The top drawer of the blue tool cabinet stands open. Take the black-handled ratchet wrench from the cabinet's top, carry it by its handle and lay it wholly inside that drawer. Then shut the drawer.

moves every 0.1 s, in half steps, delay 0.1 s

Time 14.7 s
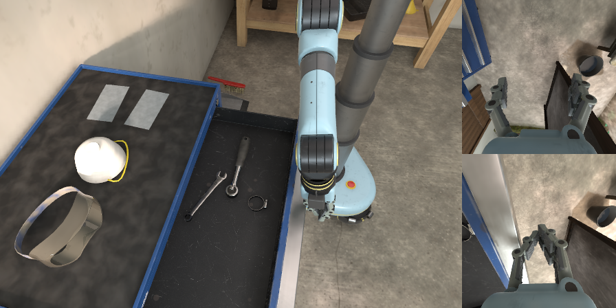C555 R544673329520598494595479476000e544600410 L630633297500600500597500476104e649589373

R379508535504500511500
R375506536504500511500
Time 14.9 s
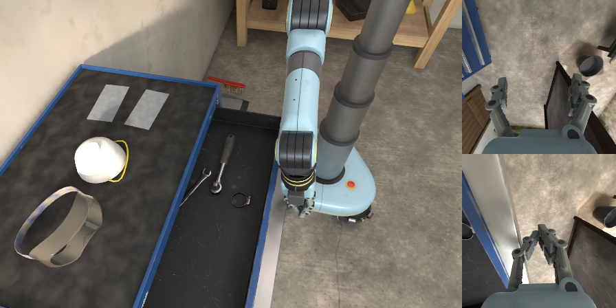C555 R535673331517598496595482475000e541601410 L630633297500600500597500476104e649589373

R377504536502500512500
R377502538504500511500 L498498502
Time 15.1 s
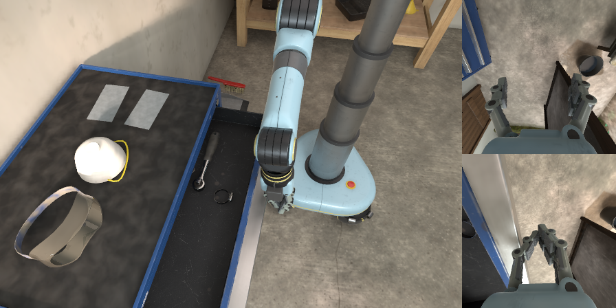C555 R520674334512599497596488475000e533601413 L630633297500600500597500476104e649590373

R381502537504500511500
R388500533502500512500
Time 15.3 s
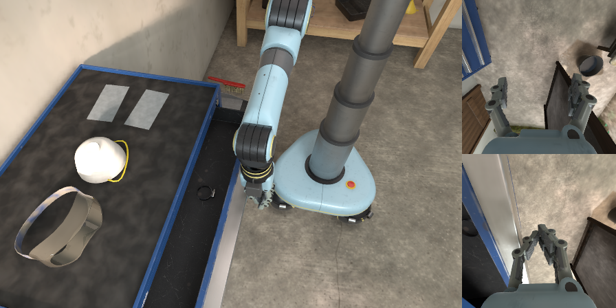C555 R512674337509600498596491475000e530601414 L630633297500600500597500476104e649590373

R398500529502500512500
R415500526502500510500
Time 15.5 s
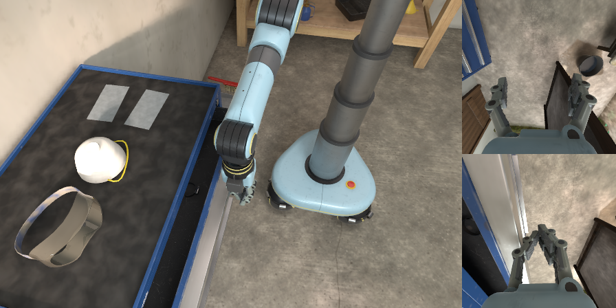C555 R501674340505600498597494475000e525600415 L630633297500600500597500476104e649590373

R429498521502500508500
R444498518501500506500
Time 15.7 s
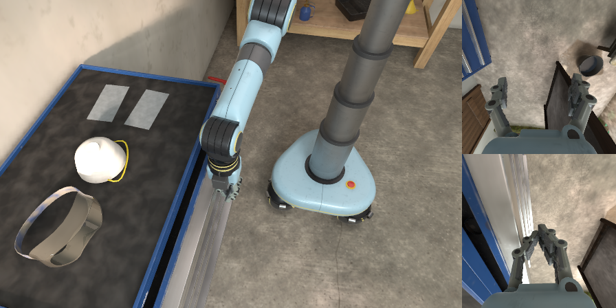C555 R491675342502600500597498475000e520598415 L630633297500600500597500476104e649590373

R454498514
R466500511
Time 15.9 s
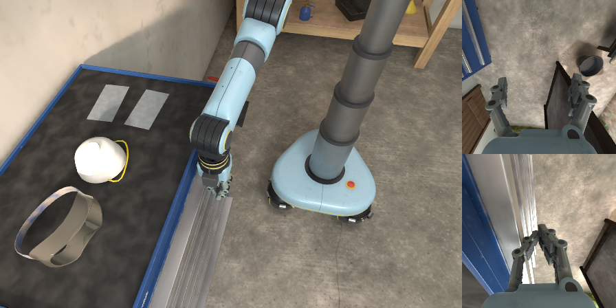C555 R487674344500600500597500475000e518598415 L630633297500600500597500476104e649590373

R471498508
R471498506
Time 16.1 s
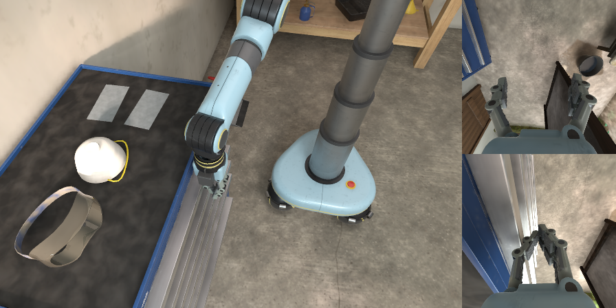C555 R486675344501600500597499476000e517597415 L630632298500600500597500476104e649590373

R471498506
R471498506
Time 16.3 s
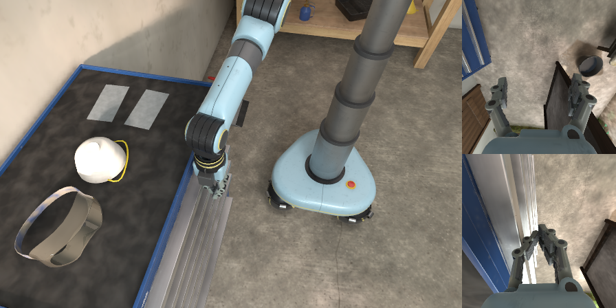C555 R486675344501600500597499475000e517596415 L631633297500600500597500476104e649590373

hold
R475498505500500502521
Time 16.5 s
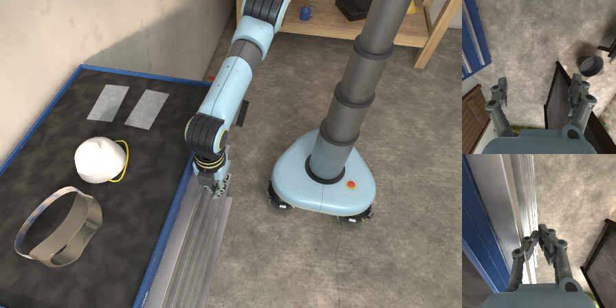C555 R486675344501600500597499475000e517596415 L630633297500600500597500476104e649589373

R496492501
R523484493500500500540
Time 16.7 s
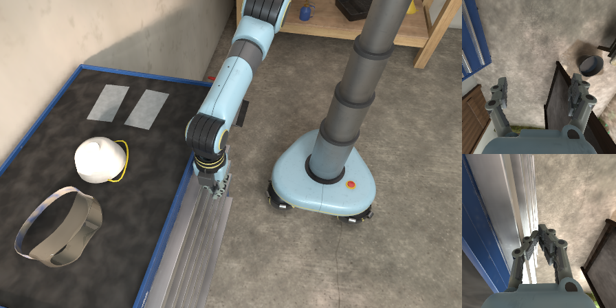C555 R486674344500600500597500475002e517597415 L630633297500600500597500475104e649589373

R558468484500500500540
R585454476500500500540
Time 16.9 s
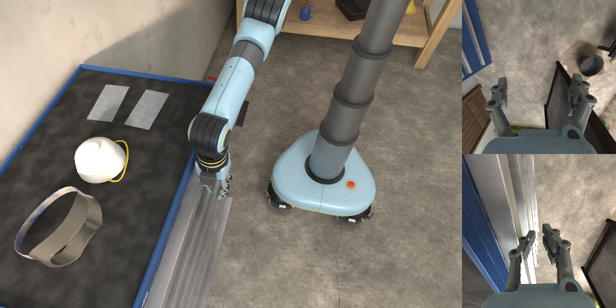C555 R490672343500600500597500474032e520599417 L628632297500600500597500475104e648590373

R592442473500500500540
R583438477500500498540 L506500501
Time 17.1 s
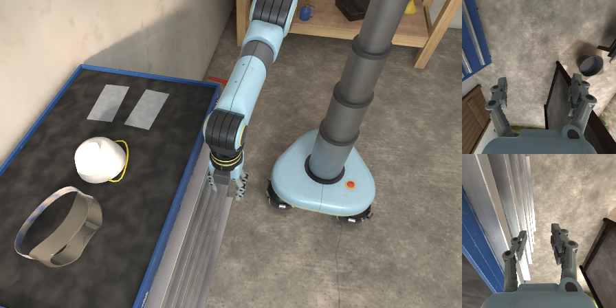C555 R500666340499600500597501475061e525602417 L630632298500600500597500476104e649590373

R558446484500500498540 L498500500
R535462493500500498529
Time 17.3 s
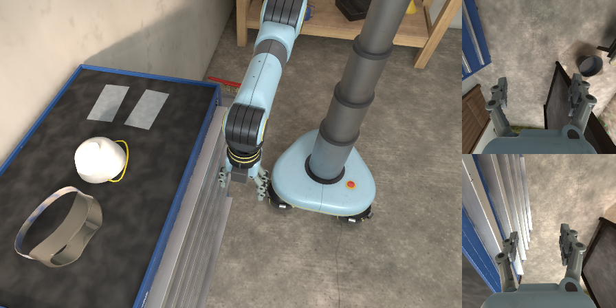C555 R507660338500600500597500475089e529603416 L630633297500600500597500476104e649590373

R516476497
R508486500
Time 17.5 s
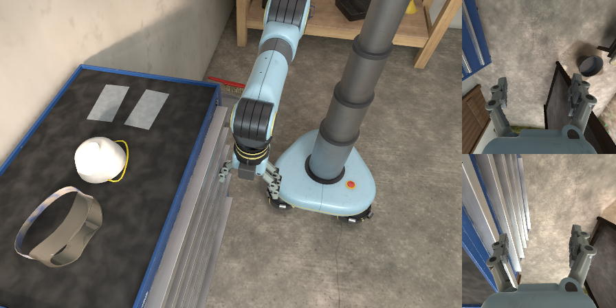C555 R508657338500600500597500475104e530603416 L630633298500600500597500476104e649590373

hold
hold
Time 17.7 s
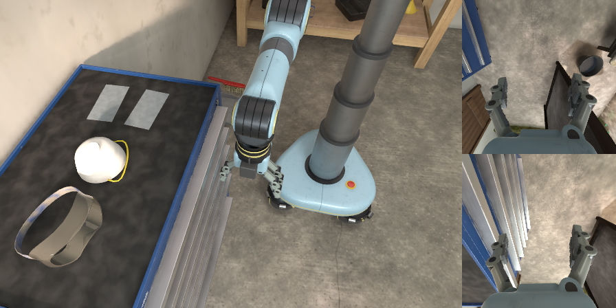C555 R509656338500600500597500475104e530603416 L630633297500600500597500476104e649590373

hold
hold
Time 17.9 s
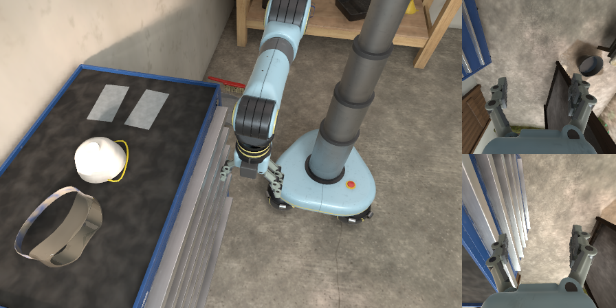C555 R509657338500600500597500475104e530603416 L630633298500600500597500476104e649590373

hold
hold
